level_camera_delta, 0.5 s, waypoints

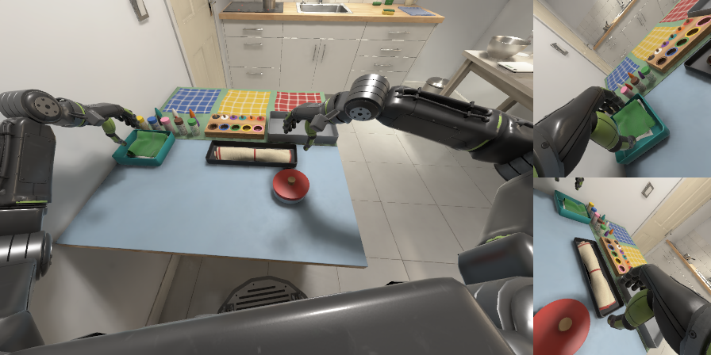R 91 351 421, -11 99 13, -62 -17 76, 67, tips 15 6 124, 21 88 125, 4 88 125, -12 88 122, -27 90 109. L -451 373 471, -4 98 20, -19 19 -96, 60, tips 15 -9 124, 21 -84 125, 4 -84 126, -13 -85 122, -28 -87 109. Base. Camera 519, 0 79 61, 100 0 0

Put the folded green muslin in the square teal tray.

R500500500500500500501t500500500i500500500m500500499r500501500l500500500 L504493489500500500499t500500500i500500500m500500500r500500500l500501500 B500500500
